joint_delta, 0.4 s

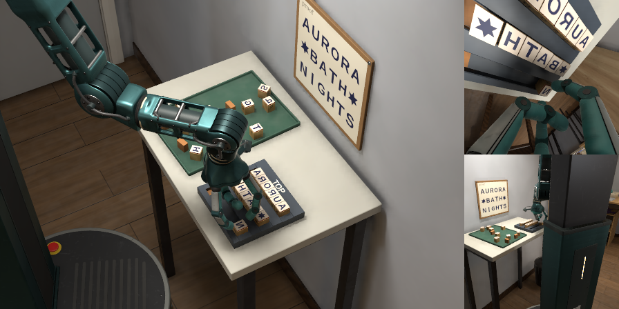R joints 26 18 76 11 -107 41, 449 -197 51, 16 -36 -92, 40 -83 39, 40, tips 0 30 106, 24 14 152, -23 13 153. Torso joints 791. Base. Camera 391 -1190 1357, 4 67 -74, 100 -8 -2

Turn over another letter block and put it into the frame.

R405418636539486690499t500500500i500500500m500500501 B500500500
